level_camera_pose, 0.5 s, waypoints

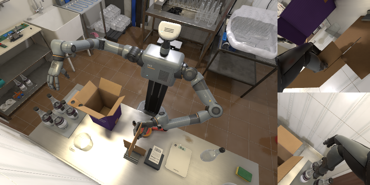R -460 712 550, 2 98 -20, -27 -19 -94, 96, tips 17 -13 122, 29 106 123, 6 107 125, -18 107 121. L 31 912 270, -45 -4 -89, 89 -13 -44, 0, tips 17 -39 123, 24 -54 125, 6 -52 125, -13 -50 121. Base. Camera 1195, 4 83 56, 100 -4 0
R385678388502598480473481406096t500500500i500500500m500500500r500500500 L508728317455496411589487456000t500500500i500500500m500500500r500500500 B500500500

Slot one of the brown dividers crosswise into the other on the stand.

L508756318455496411589487456000t501482493i499510496m500504498r500503499
